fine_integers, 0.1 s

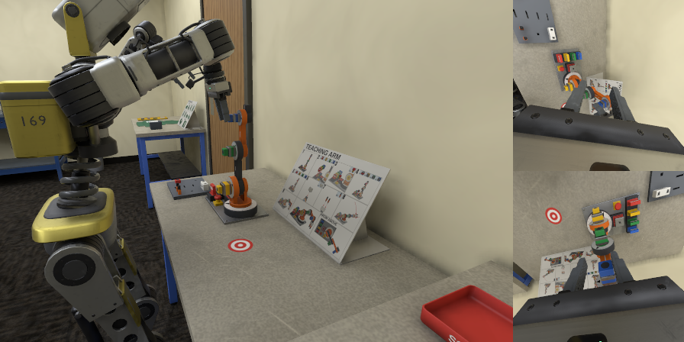R 425 139 1120, 20 0 -98, 0 100 0, 44. L 341 323 1244, 63 0 -77, 75 -25 61, 44. Base. Camera 114 -857 1242, 38 88 -29, 92 -40 -1
42542,13896,112045,-42,29379,-3,4373,34079,32275,124371,20758,16079,7401,4385,0,0,0

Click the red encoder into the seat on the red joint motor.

40015,10153,113345,-33,29416,3,4373,33497,34895,120090,19074,17895,6551,4385,1,-1,0
